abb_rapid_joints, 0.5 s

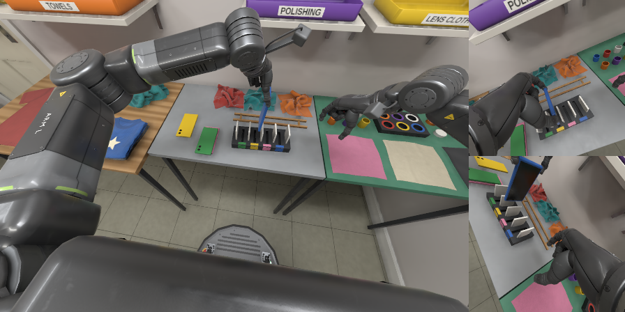R joints 78 65 -68 110 -101 62 -169, 491 -254 171, 0 0 -100, 83 55 0, 50, tips 15 2 125, 15 91 126, 7 44 74, -10 41 66, -21 39 60. L joints 95 21 -80 97 61 -76 84, 534 -36 240, -2 -31 -95, -100 -1 3, 43, tips 15 -8 124, 16 -87 125, 6 -45 62, -10 -43 56, -22 -42 51. Torso joints 261. Base. Head 8 54. Camera 97 8 556, 52 8 -85, 14 -99 -1
T_ROB_R: MoveAbsJ [77.5,65.4,-68.3,110.1,-100.6,62.1,-169.4], vmax, fine, tool0;
T_ROB_R: g_MoveTo 50.2;
T_ROB_R: Set_thumb [14.6,2.2,124.7];
T_ROB_R: Set_index [14.6,91.2,125.8];
T_ROB_R: Set_middle [6.7,43.5,73.6];
T_ROB_R: Set_ring [-9.6,40.5,65.9];
T_ROB_R: Set_little [-21.0,39.4,59.8];
T_ROB_L: MoveAbsJ [95.4,21.3,-80.3,97.2,60.9,-76.4,84.3], vmax, fine, tool0;
T_ROB_L: g_MoveTo 43.0;
T_ROB_L: Set_thumb [14.9,-8.1,124.3];
T_ROB_L: Set_index [15.8,-86.7,125.3];
T_ROB_L: Set_middle [6.2,-45.4,62.2];
T_ROB_L: Set_ring [-9.8,-43.2,56.0];
T_ROB_L: Set_little [-21.8,-41.8,50.7];
Set_torso [261.3];
Set_base [0.0,0.0,0.0];
Set_head [8.0,54.0];

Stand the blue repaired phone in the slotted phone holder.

T_ROB_R: MoveAbsJ [77.6,65.3,-68.3,110.2,-100.7,62.2,-169.3], vmax, fine, tool0;
T_ROB_R: g_MoveTo 50.4;
T_ROB_R: Set_thumb [14.7,1.8,124.7];
T_ROB_R: Set_index [14.6,91.4,125.8];
T_ROB_R: Set_middle [6.7,43.6,73.7];
T_ROB_R: Set_ring [-9.6,40.6,66.0];
T_ROB_R: Set_little [-21.2,39.4,59.5];
T_ROB_L: MoveAbsJ [95.7,11.0,-80.5,89.8,57.8,-79.5,91.2], vmax, fine, tool0;
T_ROB_L: g_MoveTo 27.7;
T_ROB_L: Set_thumb [16.5,-35.9,120.4];
T_ROB_L: Set_index [17.7,-58.6,121.2];
T_ROB_L: Set_middle [6.2,-45.5,62.2];
T_ROB_L: Set_ring [-9.9,-43.4,55.9];
T_ROB_L: Set_little [-21.4,-41.8,50.7];
